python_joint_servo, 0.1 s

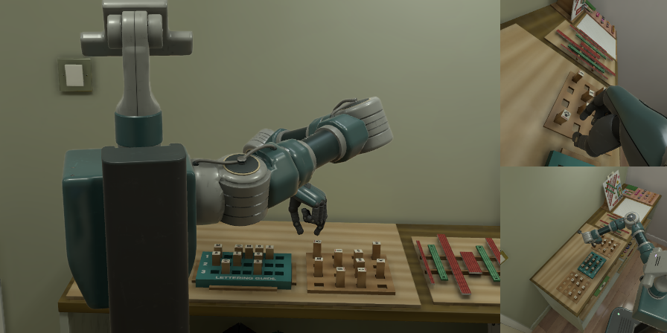R joints 107 56 -126 94 -104 99 -36, 500 -403 95, -1 -1 -100, -32 -95 1, 12, tips 15 28 124, 15 66 125, 7 43 73, -10 40 66, -21 40 59. Torso joints 661. Base. Camera -1240 44 830, 94 -17 -31, -17 -98 0
arm.servo_j([1.861, 0.982, -2.191, 1.635, -1.817, 1.721, -0.624])
arm.gripper.move(0.012)
arm.move_thumb(0.015, 0.028, 0.124)
arm.move_index(0.015, 0.066, 0.125)
arm.move_middle(0.007, 0.043, 0.073)
arm.move_ring(-0.010, 0.040, 0.066)
arm.move_little(-0.021, 0.040, 0.059)
torso.move(0.661)
base.move(0.000, 0.000, 0.000)

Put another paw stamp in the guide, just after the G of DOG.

arm.servo_j([1.820, 0.969, -2.194, 1.530, -1.830, 1.674, -0.681])
arm.move_index(0.015, 0.065, 0.125)
arm.move_middle(0.006, 0.043, 0.074)
arm.move_ring(-0.010, 0.041, 0.066)
arm.move_little(-0.021, 0.039, 0.060)
